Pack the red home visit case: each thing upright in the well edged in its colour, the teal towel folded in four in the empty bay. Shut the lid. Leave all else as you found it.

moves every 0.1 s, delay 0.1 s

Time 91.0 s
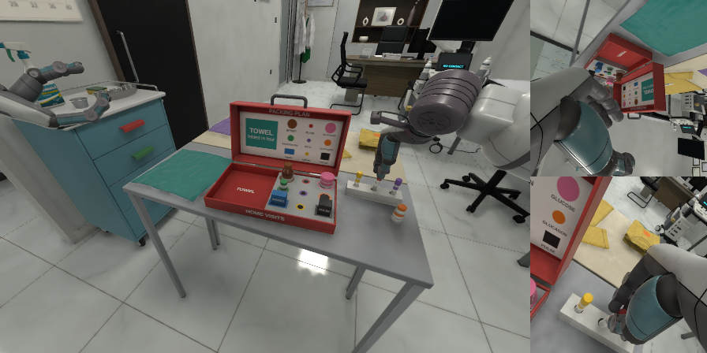C535 R580580375500600500529500596005t521544653i530566655m505573655e662542276 L405525367565473571441423524052t521478653i530406655m506406654e337550228 E494536

R454481500500499500500m501497499
R448486499
R449485499500499500500e474495537
R450483498500499500500e471492537
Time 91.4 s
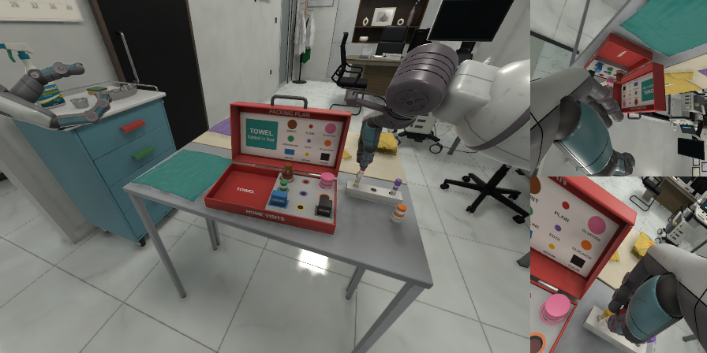C535 R564572374500600500528500596005t521544653i530566654m506573655e654540289 L405525367564473572441423524052t521478653i530406655m506406654e337550228 E494536

R450484499500498500500e469491536
R451492507
R454504517499498500500
R462517523
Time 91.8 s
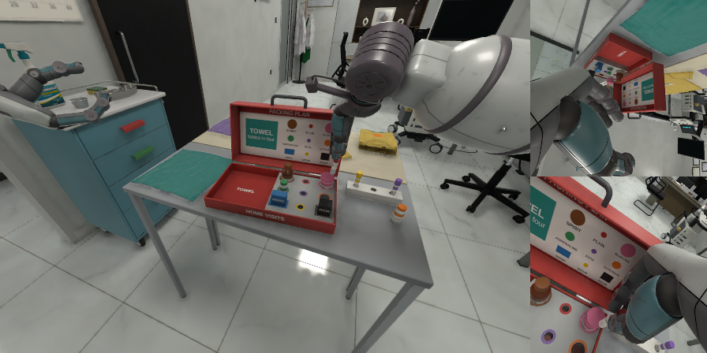C535 R544566374500600501526499596005t521544653i530566654m506573655e641537303 L405525367564473571441423524052t521478653i530406655m506406654e337550228 E494536

R471525524
R483527516
R493524508e496509503
R499515501
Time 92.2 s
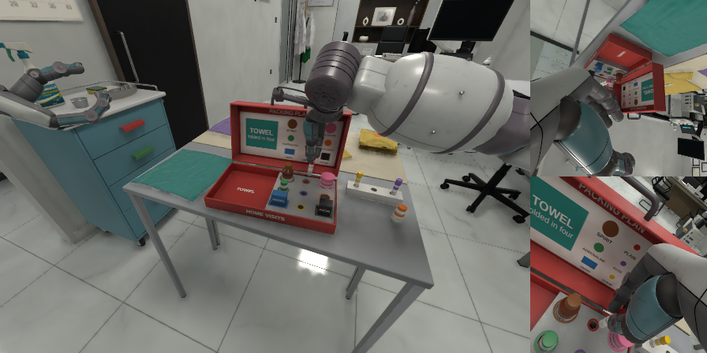C535 R531574382501600499525501597005t521544653i530566654m506573655e630541312 L405525367564473572441423524052t521478653i530406655m506406654e337550228 E494536

hold
hold
hold
hold
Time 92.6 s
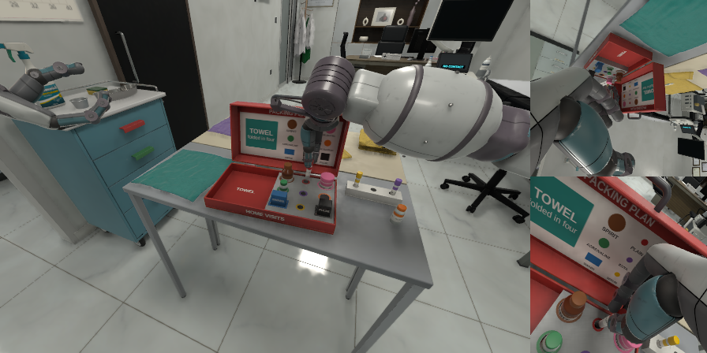C535 R531578382500600500525500597005t521544653i530566654m506573655e630542313 L405525367565473571441423524052t521478653i530406655m506406654e337550228 E494536

R499501501500499499500
R498502502499500498500
R497502502498500497500
R497502503497500497500
R498503503497500497500
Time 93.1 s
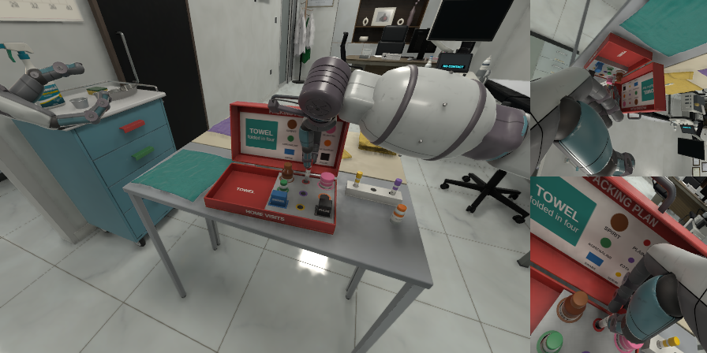C535 R530579383503600498525501597005t521544653i530566654m506573655e628542314 L405525367564473571441423524052t521478653i530406655m506406654e337550228 E494536

R498505502498500497500
R498510501499500498500
R499514501
R501518500
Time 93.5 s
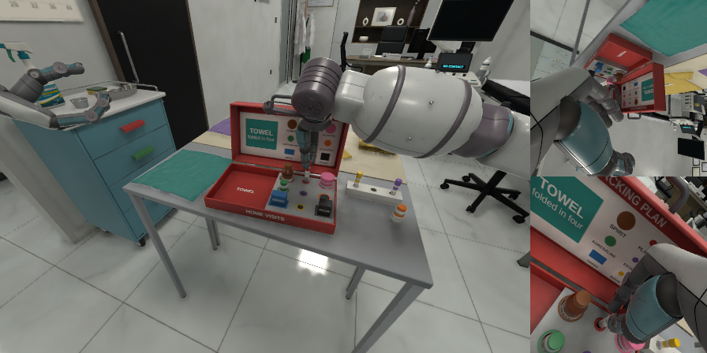C535 R530580384506600496525503597005t521544653i530566654m506573655e626542316 L405525367564473571441423524052t521478653i530406655m506406654e337550228 E494536

R501517500
R501512500
hold
hold
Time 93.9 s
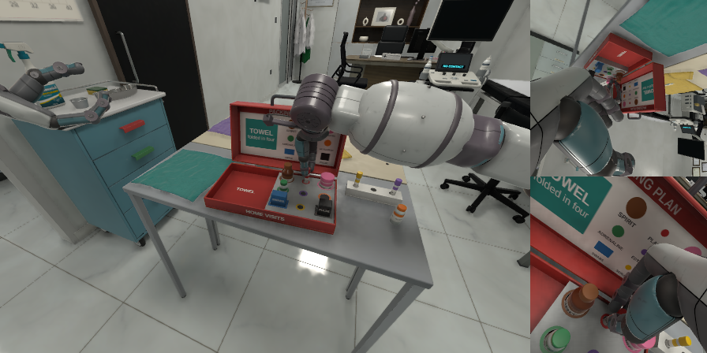C535 R530587384506600495525503597005t521544653i530566654m506573655e626546315 L405525367565473571441423524052t521478653i530406655m506406654e337550228 E494536

hold
R500501500t500502500i500499500m500498499
Rt500501500i500499500m500499500
Rt500499500i500501500m500501500
hold
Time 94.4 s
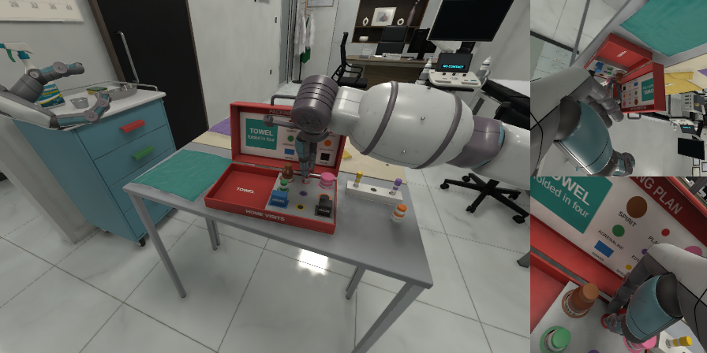C535 R530587384506600495525503597006t521543653i530566655m506573655e626546315 L405525367565473571441423524052t521478653i530406655m506406654e337550228 E494536

Rt500499500i500502500m500502500
R500499500t500499500i500502500m500502500
R499488500t500495500i500507500m500505500e500491501
R501475499500499500500t500491500i500513500m500508500e502485500
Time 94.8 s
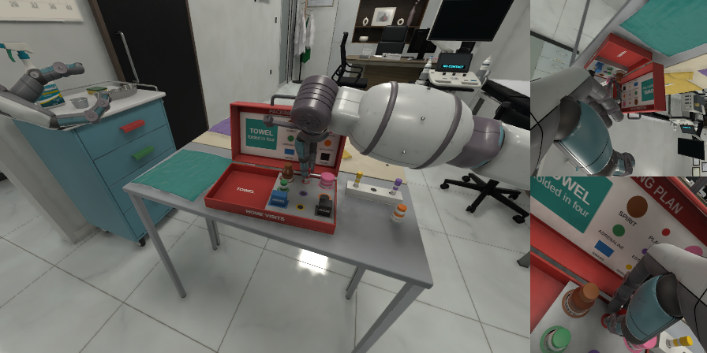C535 R530587384506600495525503597009t521542653i530568655m506575655e626546315 L405525367565473571441423524052t521478653i530406655m506406654e337550228 E494536

R511465490501495501500t500493500i500512500m500506500e516484489
R525464480501490502500t500497500m500502500e532487475
R539471473501488502500e545491462
R547481472500488502500e549496454
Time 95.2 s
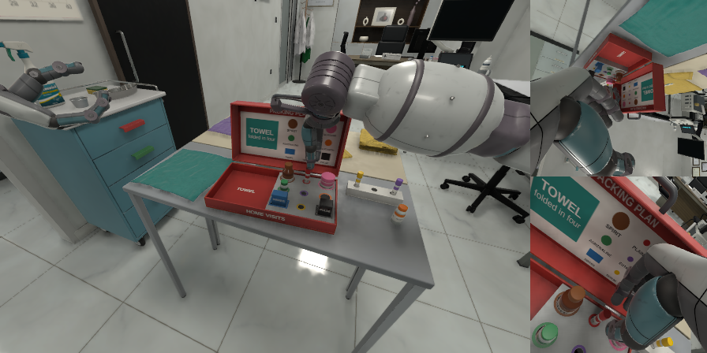C535 R534575380506600497518502598026t521535653i530580654m506582655e633540311 L405525367564473571441423524052t521478653i530406655m506406654e337550228 E494536

R551493473500489502500e550500447
R552501476500490502500e548502443
R553505482500489502500e543500441
R551506491500488502500
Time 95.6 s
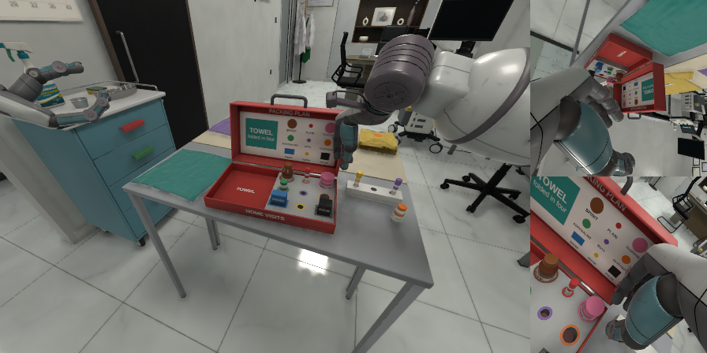C535 R553571370504600499503501600025t521535653i530581654m506581655e652539292 L405525367565473571441423524052t521478653i530406655m506406654e337550228 E494536

R540508513501486502500
R525512531501484502500
R512517533500487502500
R504520522500493501500
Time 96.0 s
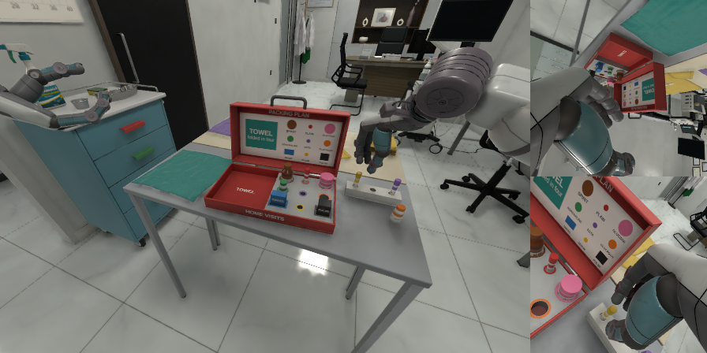C535 R569574374501600500483500599025t521535653i530581654m506581655e662541277 L405525367565473571441423524052t521478653i530406655m506406654e337550228 E494536

R501515508
hold
hold
hold
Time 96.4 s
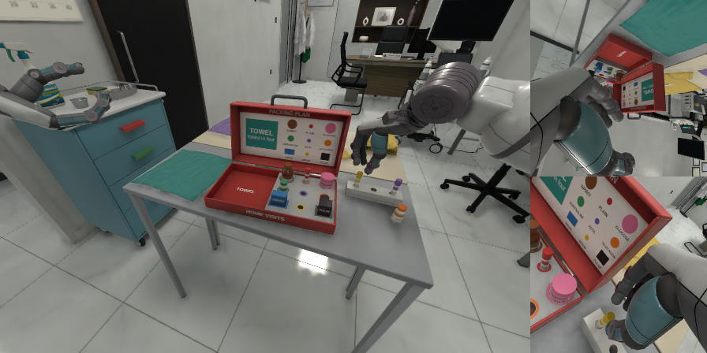C535 R570580379500600500477500597025t521535653i530581654m506581655e662543277 L405525367565473571441423524052t521478653i530406655m506406654e337550228 E494536

R500501501
hold
hold
R500500500
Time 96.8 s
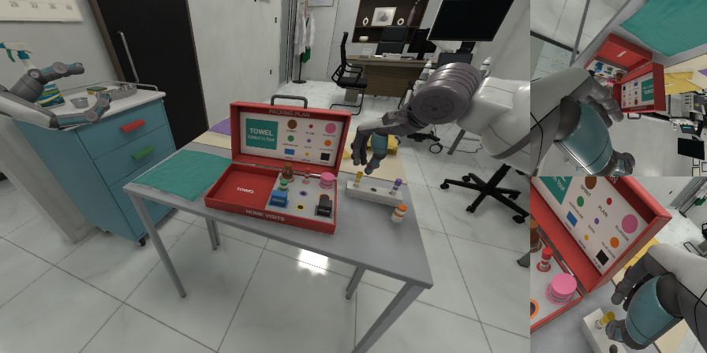C535 R570580379500600500477500597025t521535653i530581654m506581655e662543277 L405525367564473571441423524052t521478653i530406655m506406654e337550228 E494536

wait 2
R499508499t500505500i500497500m500496500
R498516498t500506500i500496500m500494500
R499522498t500506500i500496500
R499520500t500505500i500495500m500494500
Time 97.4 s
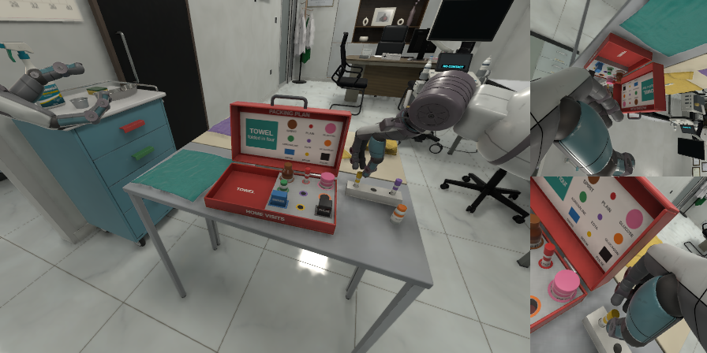C535 R570584379500600500477500597017t521539653i530578654m506576655e662543277 L405525367565473571441423524052t521478653i530406655m506406654e337550228 E494536

R500513500t500504500i500495500m500494500
Rt500504500i500495500m500494500
Rt500502500i500495500m500494500
Ri500499499m500499499
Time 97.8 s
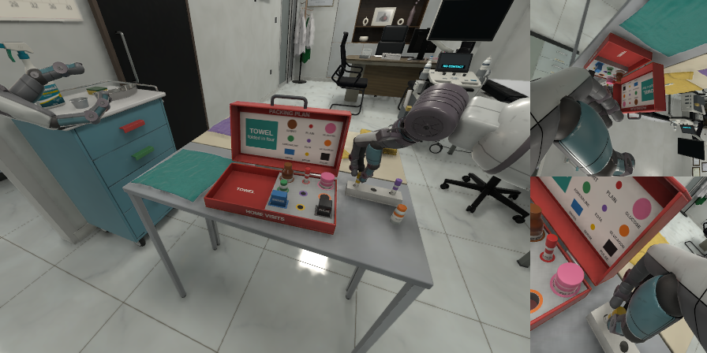C535 R570588379500600500477500597009t522543654i530573655m506571655e662545276 L405525367565473571441423524052t521478653i530406655m506406654e337550228 E494536

Rt500505498i500498499m500499498
R500498500t500506498
R500487500t500506498i500497499m500497499e500493501
R498475499500499500500
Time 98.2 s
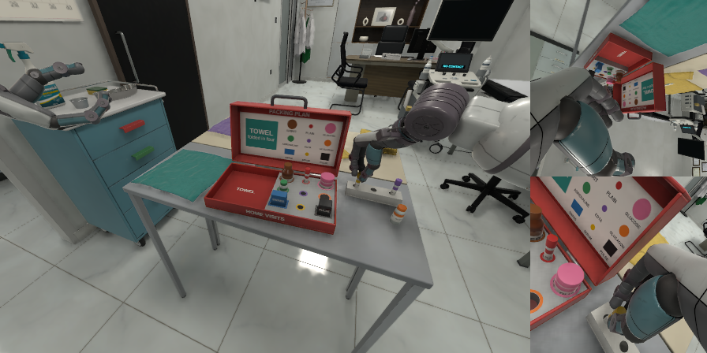C535 R570588379500600500477500597007t522544653i530573654m506571654e662545276 L405525367565473571441423524052t521478653i530406655m506406654e337550228 E494536

R488468495500498500500t500504499
R475472488500497500500
R462480482500495500500
R454488478500494500500e490497518
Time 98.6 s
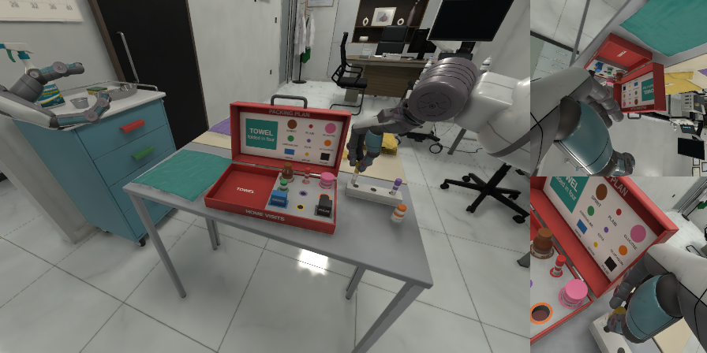C535 R564576376500600500475500597007t522544653i530572654m505570655e661542279 L405525367565473571441423524052t521478653i530406655m506406654e337550228 E494536

R449492475500493500500e486496522
R449493474499493500500e484497524
R449493473499493500500e483498525
R450496473499493500500t499505499e481499526
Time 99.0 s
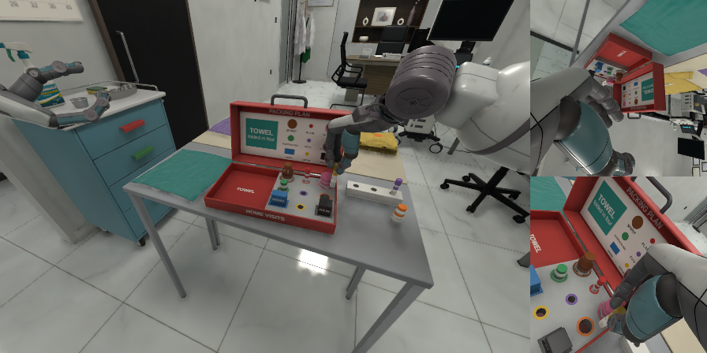C535 R544573365501600500465500594007t522544653i530572654m505570655e656540287 L405525367564473571441423524052t521478653i530406655m506406654e337550228 E494536

R451499474500493501500e480500525
R456503476500494501500e481502523
R470514483e488507515
R486520492500498500500e494508506
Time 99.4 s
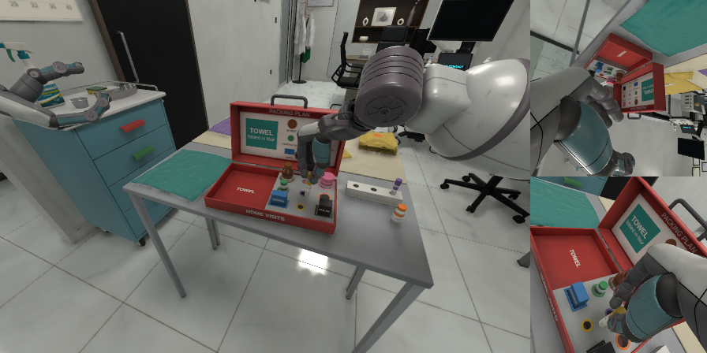C535 R526573354500600500457500590007t522544653i530572654m505570655e648540297 L405525367564473571441423524052t521478653i530406655m506406654e337550228 E494536

R496516498
hold
hold
hold
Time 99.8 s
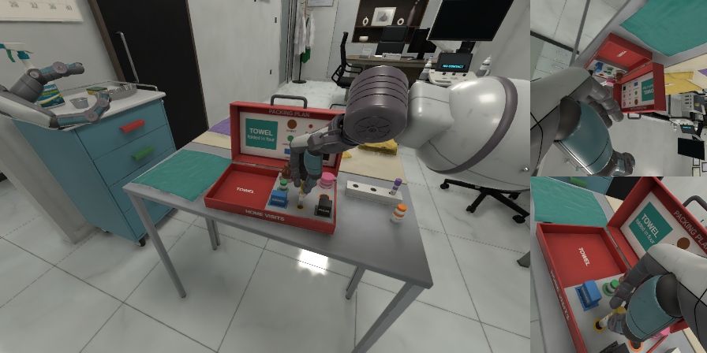C535 R524578353500600500456500590007t522544653i530572654m505570655e646543298 L405525367565473571441423524052t521478653i530406655m506406654e337550228 E494536

hold
R500504502498500500500
R500508503496500499500
R500513503
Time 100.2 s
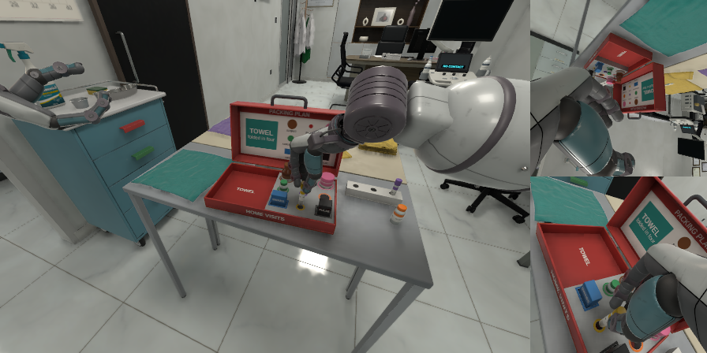C535 R524579354500600499456501590007t522544653i530572654m505570655e646543299 L405525367565473571441423524052t521478653i530406655m506406654e337550228 E494536

R500515502
R500518500
R500518499
R500512500
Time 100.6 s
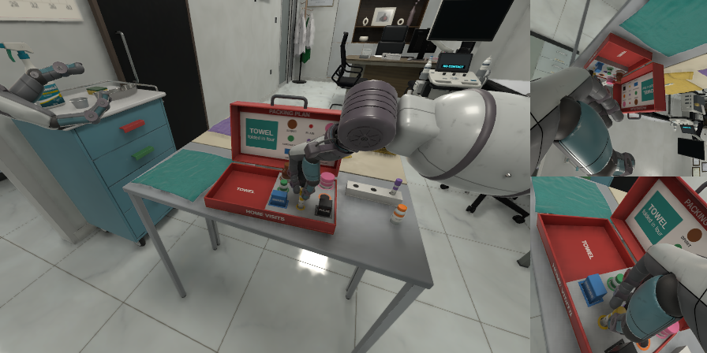C535 R524585354501600497456504590007t521544653i530572654m505570655e645546299 L405525367565473571441423524052t521478653i530406655m506406654e337550228 E494536

hold
hold
hold
R500501500t500503499i500499500m500498499
R500502500t500501500i500499500m500499500
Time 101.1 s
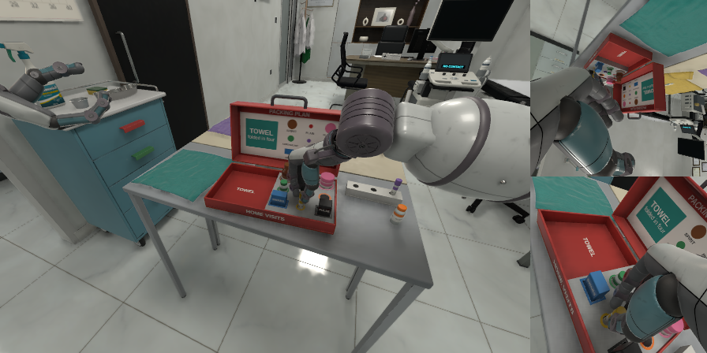C535 R524587354501600497456503590007t521544653i530572654m505570655e645547299 L405525367565473571441423524052t521478653i530406655m506406654e337550228 E494536

Rt500499500i500501500m500501500
Rt500499500
Rt500499500i500502500m500502500
R500498500t500499500i500502500m500502500
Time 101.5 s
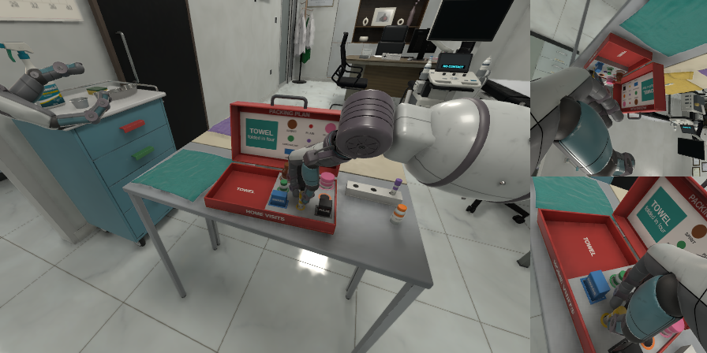C535 R524588354501600497456503590009t521542654i530573654m505571655e645547299 L405525367565473571441423524052t521478653i530406655m506406654e337550228 E494536

R501487500t500495500i500506500m500506500
R504474500500499500500t500492500i500509500m500510500e502486499
R517465497500496500500t500491500i500510501m500511500
R532463494500492500500
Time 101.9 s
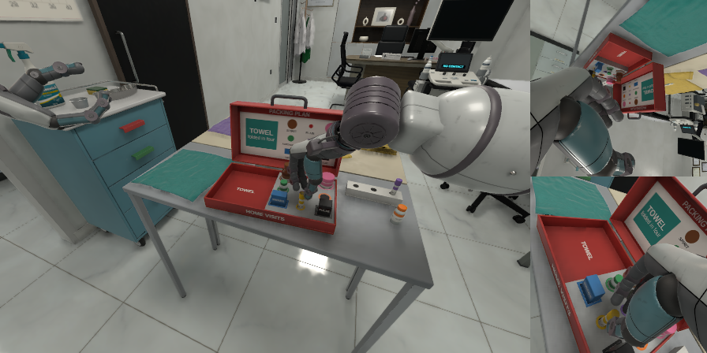C535 R525581354501600497455503589022t521537654i530580654m505579655e646545299 L405525367565473571441423524052t521478653i530406655m506406654e337550228 E494536

R545467491500489500500i500502500
R551473491501488501500m501501500
R555487492501489501500
R557501494500490500500
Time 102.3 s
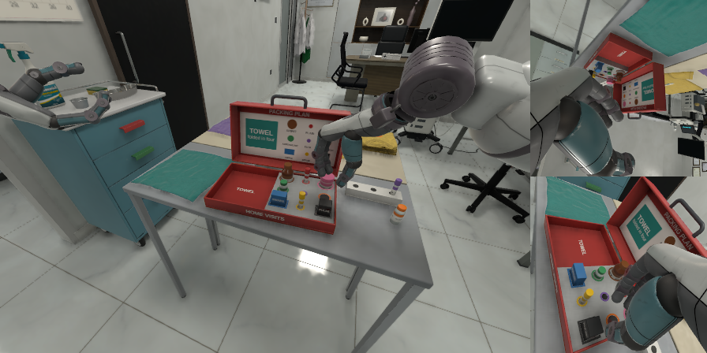C535 R542569351501600499443502582031t521533654i530584655m506584655e657540285 L405525367565473571441423524052t521478653i530406655m506406654e337550228 E494536

R557515496500491500500
R555522498500492500500
R555523498500491500500
R555519497500490500500
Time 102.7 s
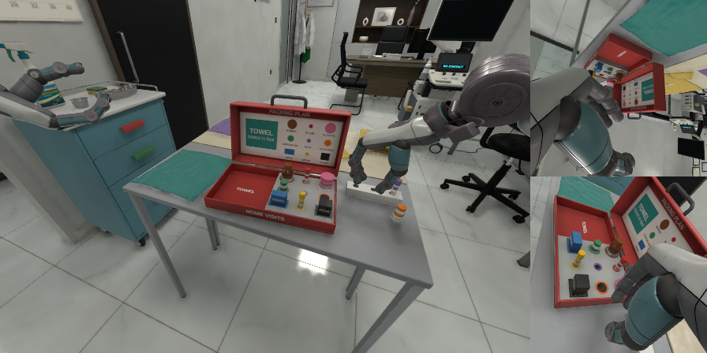C535 R565575350501600499433501574031t521532654i530584655m506584655e669540263 L405525367565473571441423524052t521478653i530406655m506406654e337550228 E494536

R556515497500488501500
R553513497500488501500
R539516498500491500500
R522520499500494499500
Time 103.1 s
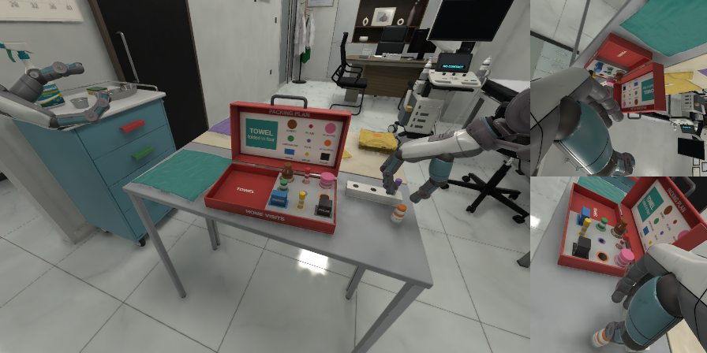C535 R586581350499600500422500562031t521532654i530584655m506584655e675538246 L405525367565473571441423524052t521478653i530406655m506406654e337550228 E494536

R508516500
R502507500
hold
hold
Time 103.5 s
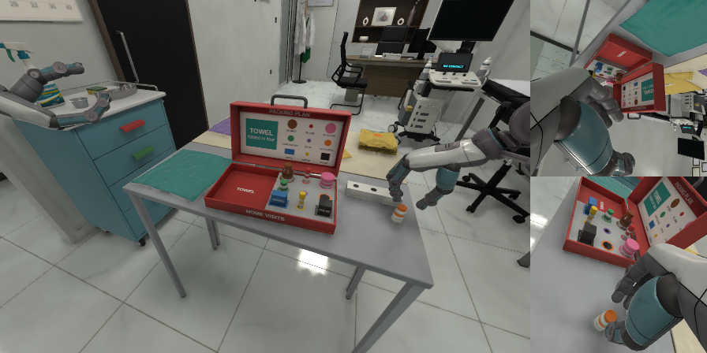C535 R590586350500600500420500560031t521532654i530584655m506584655e676538243 L405525367565473571441423524052t521478653i530406655m506406654e337550228 E494536

hold
hold
R499507499t500503500i500499500m500497500
R499515498t500506500i500495500m500494500
R499520498
